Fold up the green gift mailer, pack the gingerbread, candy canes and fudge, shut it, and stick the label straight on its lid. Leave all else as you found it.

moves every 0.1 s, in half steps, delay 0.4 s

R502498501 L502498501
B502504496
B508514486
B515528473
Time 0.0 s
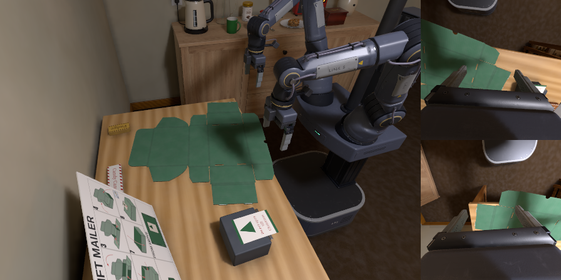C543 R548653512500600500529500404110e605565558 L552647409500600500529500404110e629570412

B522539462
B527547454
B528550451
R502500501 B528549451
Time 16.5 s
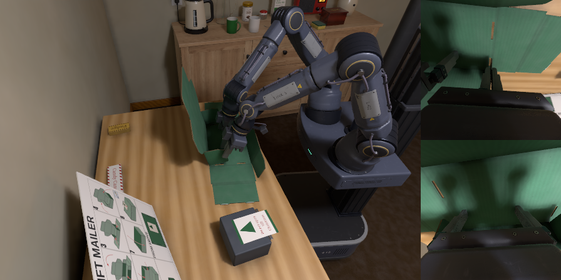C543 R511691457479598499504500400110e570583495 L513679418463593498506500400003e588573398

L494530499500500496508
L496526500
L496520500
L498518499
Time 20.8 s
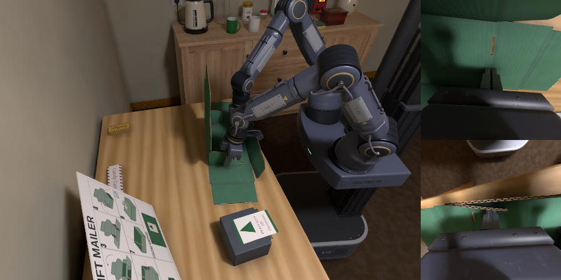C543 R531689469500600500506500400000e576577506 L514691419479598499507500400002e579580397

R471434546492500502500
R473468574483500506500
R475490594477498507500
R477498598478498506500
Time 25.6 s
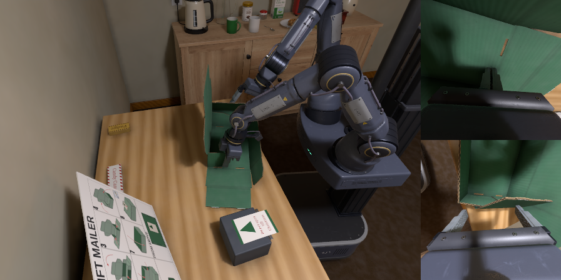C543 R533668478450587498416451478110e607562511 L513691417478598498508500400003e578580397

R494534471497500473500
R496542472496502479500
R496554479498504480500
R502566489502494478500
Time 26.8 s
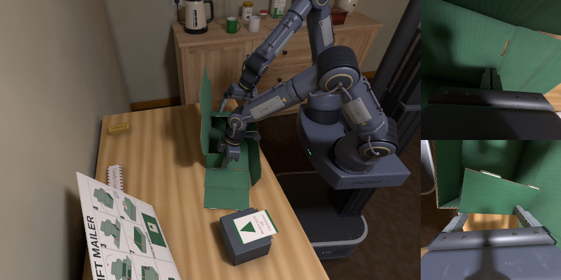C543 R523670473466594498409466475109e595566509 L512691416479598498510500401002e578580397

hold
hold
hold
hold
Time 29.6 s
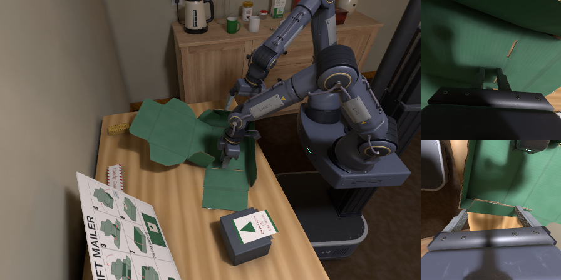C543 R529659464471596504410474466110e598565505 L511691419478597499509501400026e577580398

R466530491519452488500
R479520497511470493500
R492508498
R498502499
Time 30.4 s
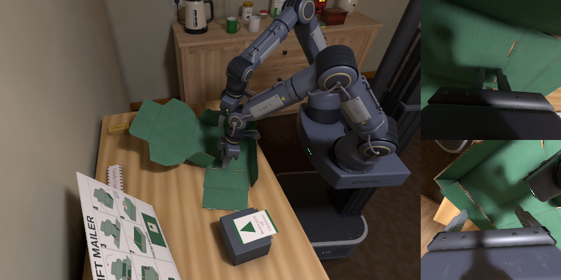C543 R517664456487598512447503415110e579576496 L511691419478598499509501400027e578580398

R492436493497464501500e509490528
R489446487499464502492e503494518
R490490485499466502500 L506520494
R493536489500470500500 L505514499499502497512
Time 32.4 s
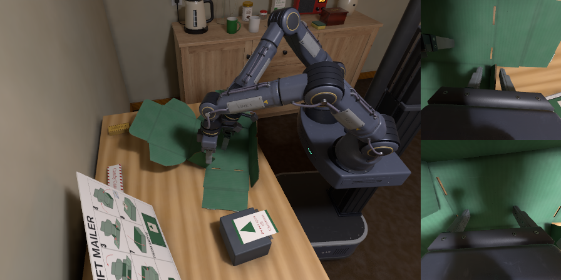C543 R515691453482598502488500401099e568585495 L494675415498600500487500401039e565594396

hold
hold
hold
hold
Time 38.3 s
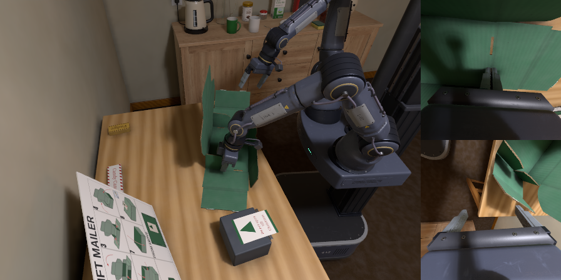C543 R545661506460592497421464450110e628564534 L511691412478598503488500401002e578581389

hold
hold
hold
hold
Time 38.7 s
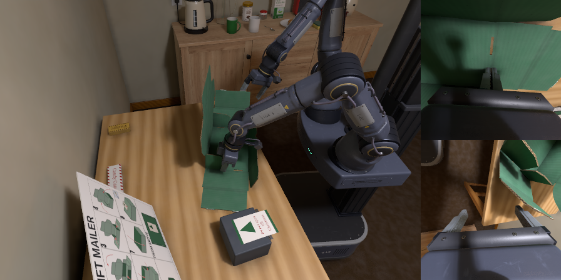C543 R545672505457590494420460455110e619563531 L511691412478598503488500401002e578581389

R497500498
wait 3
R504494465497516501500
R508488431495530504500
R509484413494532506500
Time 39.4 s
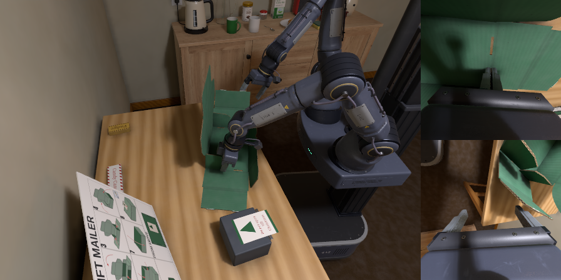C543 R545672505457590495420460455110e619563531 L511691412478598503488500401002e578581389

R507484409494532506500
R496486405494530506500
R484492400494528506500
R479500413495522504500
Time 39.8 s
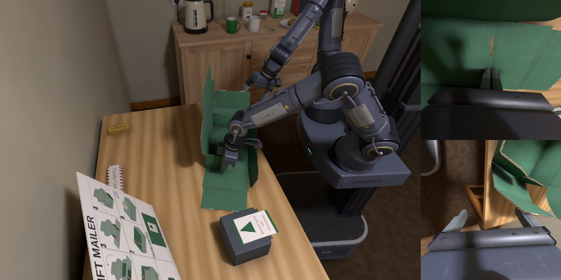C543 R546670493455589499415457470110e616562528 L511691412478598502488500401002e578581389

R481504429495516504500e475500420
R477506449496510502500e497498417
R462504473498504499500e495502441
R451504492499500495500e477508475
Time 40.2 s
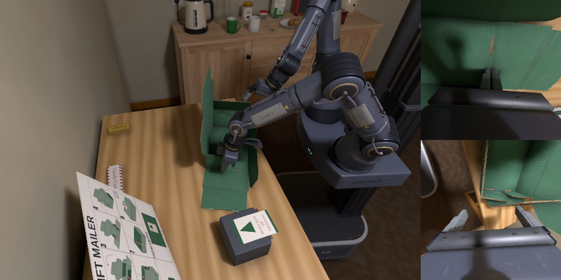C543 R544668473452587506413452489110e607562514 L511691412478598503488500401002e578581390

R447506499498498492500
R456510493498500487500
R471518483497500477500 L496524500500500500500
R483524478496498472500
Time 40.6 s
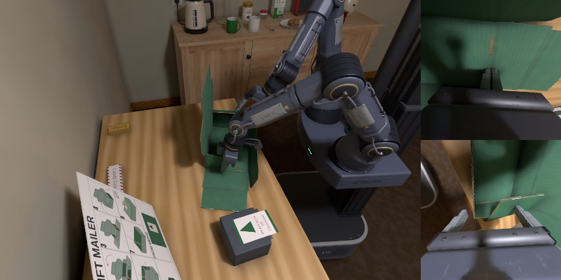C543 R537668466452588507412453494110e604562501 L511691412478598503488500401002e578581390

R491532483495500474500
R495538488496500479500
R498538496497500485500
R505534507502488489500
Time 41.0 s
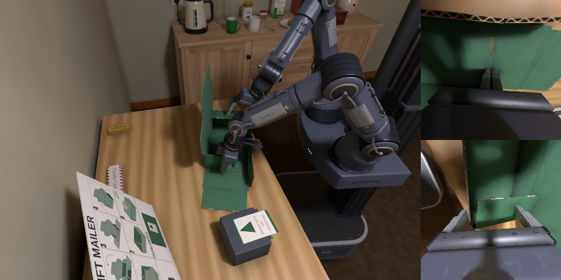C543 R530671463466594505406466495110e594566501 L511691412479598503488500401002e578581389

R518532520507464492500
R526526531512446495495
R519516534517436498500
R501510531518432501475
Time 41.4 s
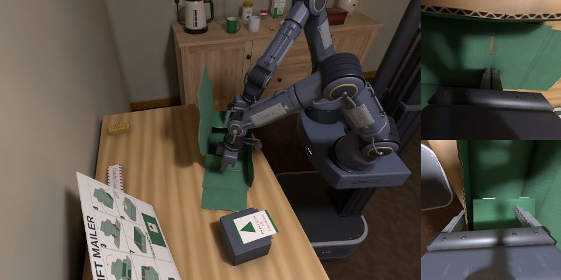C543 R530677462476597504403476495110e588569500 L511691412479598503488500401002e578581389

R479510525521428503500
R464514518523428504460
R459520515526426504474e465522512
R460528513527428502471
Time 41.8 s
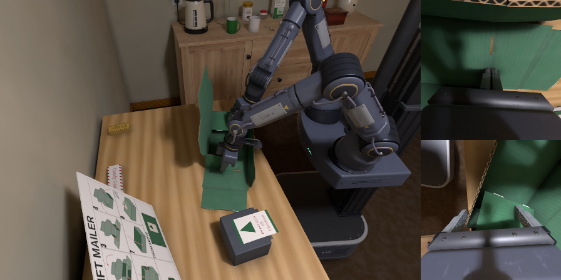C543 R533681468476597503413480455110e587570504 L511691412478598503488500401002e578581389

R460536513531428502500
R468540511527440502490 L500520500
R483546509520464498490 L502508501
R489544515513484498490 L502498501499502497525
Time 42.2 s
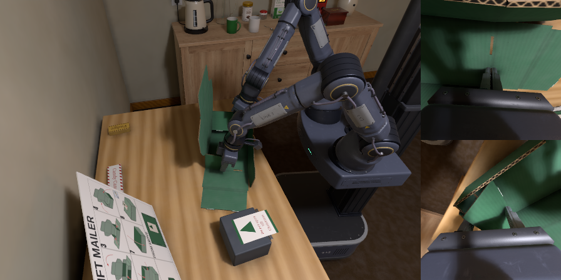C543 R524682469468595502457487410055e582573509 L511691412478598503488500401002e577582390

R492536518508494498490 L502494501
R494530522506500497490 L502486501
R496524526505502499490 L503472502
R499522525507502500490 L508454502
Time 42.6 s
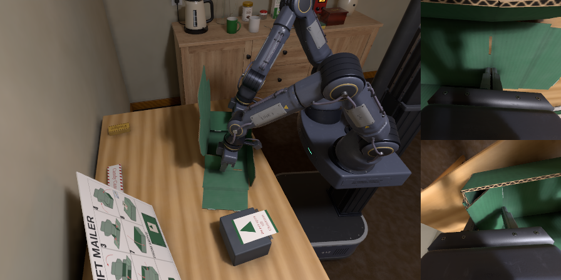C543 R521684470465594502487497401045e579575510 L510690412479598502488500401002e577582390

R500520523507504500490 L512430500500502496500
R502518517504504500490 L513430501500502493500
R502518517504502500490 L507462500
R503518515505502499490
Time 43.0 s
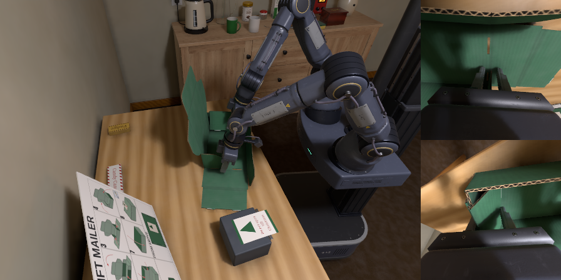C543 R520685471466594502488498401040e579575511 L511685412479598502488500401027e581579389

R501518514505502499490
R502516513505504499490 L501500503
R502516513504504500490
R503516511504502500490
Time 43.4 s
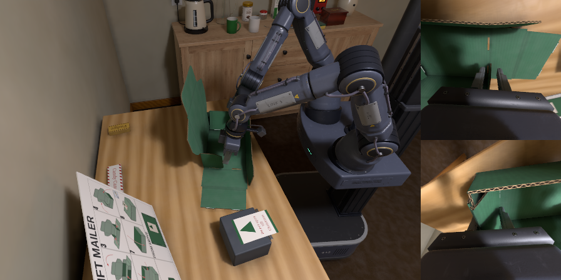C543 R520685472466594502488498401035e579575511 L513676411482598503487500401027e585576387

R501516510505502499490
R502514508505502499490
R502514508504502500490
R502514508504502500490
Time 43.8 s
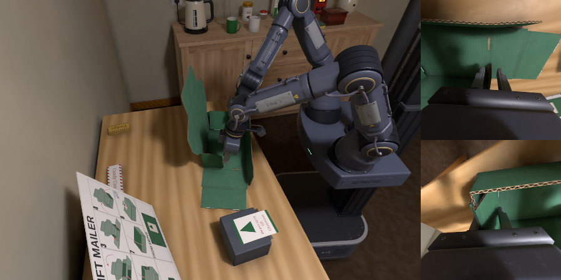C543 R520685473466594502488498401030e579575511 L513676412482598503487500401027e585576387

R501512505504504500490
R501512505504504500490
R501510503504502500490
R501510503504502500490
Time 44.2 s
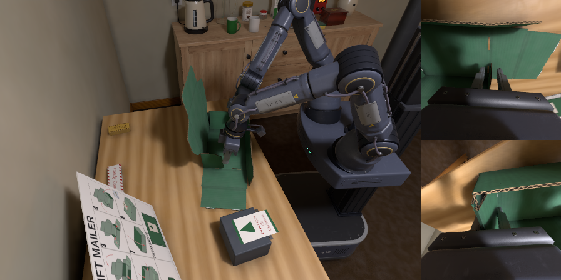C543 R520686473466594502488498401025e579575511 L513676412482598503487500401027e585576387

R502510501504502500490
R502510501504502500514
R501508494
R500510488
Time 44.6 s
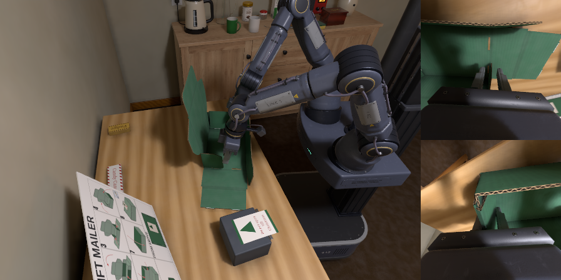C543 R520686474466594502488498401020e579575511 L513676412482598502487500401027e585576387

R502514489
R503520499504502500490
R503508506502502501490
R504502509502502501471
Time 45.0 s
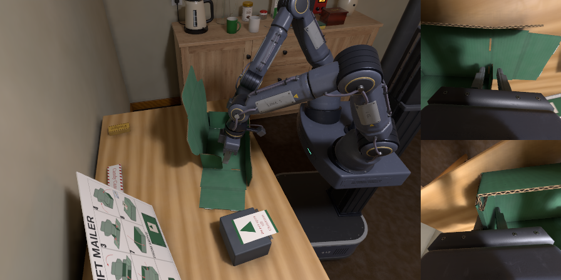C543 R520686473466594503488499401019e579575511 L513676412482598502487500401027e585576387

R505498512
R503496511
R500496507502500501500
hold
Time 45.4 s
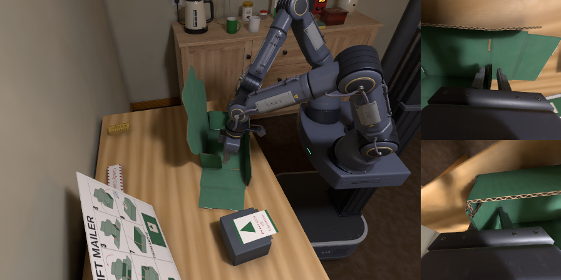C543 R520688472466594504487500401035e577576508 L513676412482598503487500401027e585576387

hold
hold
hold
R502500501500500500496
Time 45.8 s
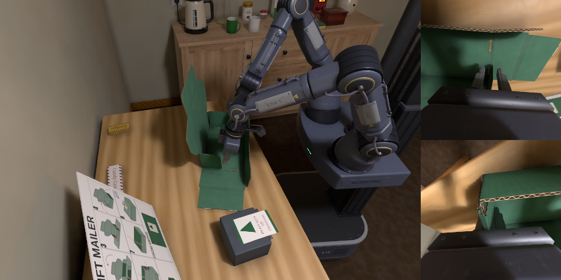C543 R520687474467594504487500401012e578575510 L513676412482598503487500401027e585576387

hold
hold
R503498499
R503498499499500502504
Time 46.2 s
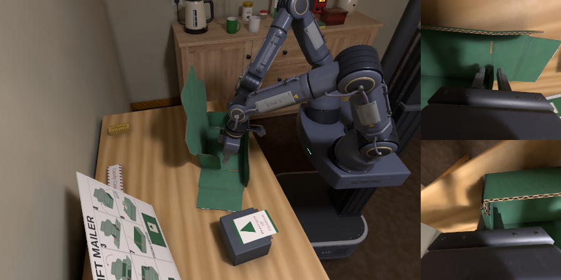C543 R520687474467594505487500401008e578576510 L513676412482598503487500401027e585576387

L503496499
R502506501 L513480498
R502516501 L527460497
R502522501 L533450496
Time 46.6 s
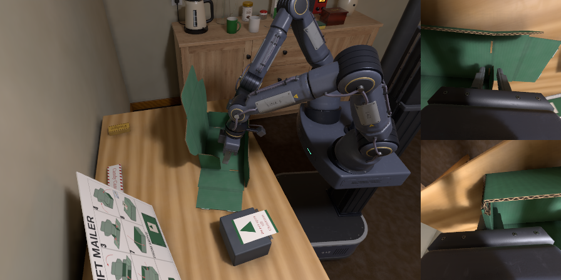C543 R520687474467594505487501401008e578576509 L513676412482598503487500401027e585576387

R502530501 L531452495
R502536501 L520470498
R503542502500502500510 L507490500
R503542502500502500505
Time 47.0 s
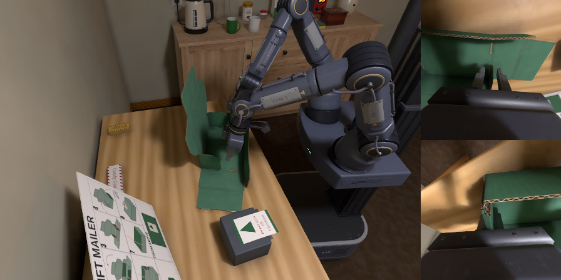C543 R520688474466594504487500401008e578576509 L517669411482598503487500401027e591572386

R501536503
hold
hold
hold
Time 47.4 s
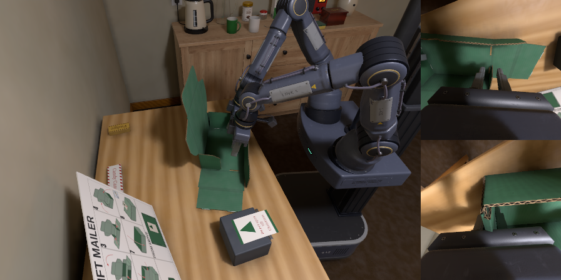C543 R520689473468595503487499401019e577576509 L520665411482598503487500401027e595570385

R497534505
hold
hold
R496536507
